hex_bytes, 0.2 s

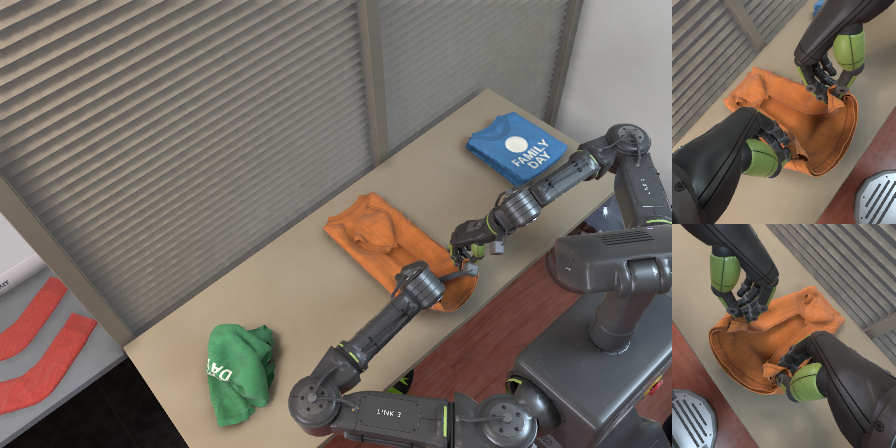R 163 1222 784, 1 99 -17, -90 9 43, 0, tips 16 46 121, 21 60 126, 4 59 124, -12 55 122, -28 57 109. L 66 1220 711, 15 99 -3, 25 -6 -97, 0, tips 16 -48 121, 21 -60 125, 4 -56 123, -12 -53 120, -27 -56 109. Base. Camera 1290, -9 79 60, 99 12 0

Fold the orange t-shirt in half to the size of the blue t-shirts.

7CE86B73185881880BFFF8008008007FA7ED7FA8008008007FC7EF8038008008007D37907277B481F7F6FE78008008008008008008008008008008008007FF80D800800800800
